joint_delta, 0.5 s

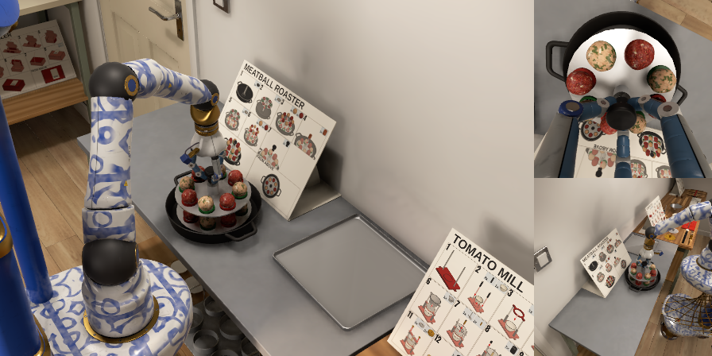R joints -58 31 -31 100 19 52 -61, 455 273 133, 4 2 -100, 16 99 2, 16, tips 0 -18 143, 13 7 143, -13 8 143. Torso joints 514. Base. Camera -262 -990 1235, 46 65 -61, 82 -58 0

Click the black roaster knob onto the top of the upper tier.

R509519511504510478493485t500523487i477482482m524482480
